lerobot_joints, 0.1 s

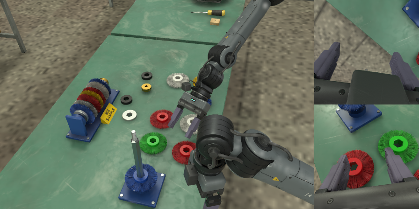R joints 22 74 -64 103 -3 0 -119, 492 -340 82, 66 45 -60, 56 -83 0, 64. L joints 31 -12 -31 85 8 -111 25, 536 -21 189, 12 0 -99, 0 -100 0, 94. Torso joints 488. Base. Camera 686 345 850, -13 -73 -67, -97 23 -6
{"right_j1.pos": 22.2, "right_j2.pos": 74.5, "right_j3.pos": -63.6, "right_j4.pos": 102.5, "right_j5.pos": -3.2, "right_j6.pos": -0.1, "right_j7.pos": -118.6, "right_grip.pos": 68, "left_j1.pos": 30.6, "left_j2.pos": -11.5, "left_j3.pos": -31.1, "left_j4.pos": 84.9, "left_j5.pos": 8.0, "left_j6.pos": -111.1, "left_j7.pos": 25.4, "left_grip.pos": 100, "t1.pos": 487.6, "forward.pos": 0.0, "left.pos": 0.0, "turn_left.pos": 0.0}

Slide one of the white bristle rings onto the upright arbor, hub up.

{"right_j1.pos": 18.5, "right_j2.pos": 79.9, "right_j3.pos": -64.9, "right_j4.pos": 100.6, "right_j5.pos": 0.2, "right_j6.pos": 10.0, "right_j7.pos": -120.4, "right_grip.pos": 68, "left_j1.pos": 30.6, "left_j2.pos": -11.5, "left_j3.pos": -31.1, "left_j4.pos": 84.9, "left_j5.pos": 8.0, "left_j6.pos": -111.1, "left_j7.pos": 25.4, "left_grip.pos": 100, "t1.pos": 487.6, "forward.pos": 0.0, "left.pos": 0.0, "turn_left.pos": 0.0}
